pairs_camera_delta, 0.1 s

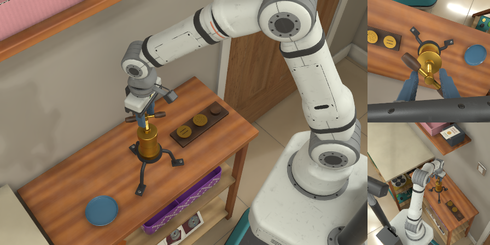R -104 -15 1180, 0 59 81, -46 72 -52, 36. Base. Camera 1221, 1 -59 -81

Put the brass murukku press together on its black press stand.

position x=+0 y=+0 z=+0 rotation rx=+0.0 ry=+0.3 rz=+0.4 grip=-29 | base forward=+0 left=+0 turn_left=+0.0
